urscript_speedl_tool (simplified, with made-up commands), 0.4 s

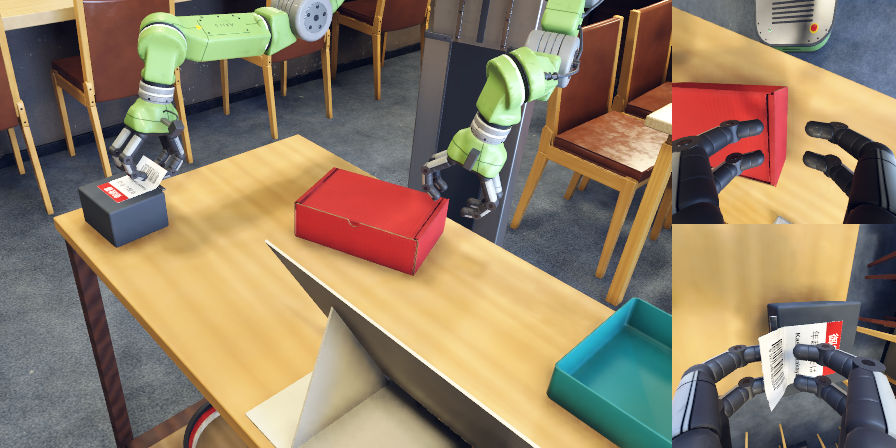R -335 590 1018, -20 96 -20, -69 -28 -67, 21, tips 19 -20 131, 18 17 131, -18 18 130, -18 -17 130. L 225 574 932, -23 97 12, 85 26 -45, 40, tips 18 28 131, 18 -28 131, -18 -28 130, -18 29 131. Base. Camera 672, 2 56 83, 100 -4 0

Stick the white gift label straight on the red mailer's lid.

right: speedl(in_tool([0.001, -0.012, -0.003, 0.00, 0.00, 0.00]), a=5)
right: rq_move(239)
right: set_thumb([0.000, 0.012, 0.000])
right: set_index([0.000, -0.014, 0.000])
right: set_middle([0.000, -0.013, 0.000])
right: set_ring([0.000, 0.014, 0.000])
left: speedl(in_tool([0.000, 0.000, 0.000, 0.00, 0.00, 0.00]), a=5)
left: rq_move(174)
left: set_thumb([0.000, 0.000, 0.000])
left: set_index([0.000, 0.000, 0.000])
left: set_middle([0.000, 0.000, 0.000])
left: set_ring([0.000, 0.000, 0.000])
set_base([0.000, 0.000, 0.000])
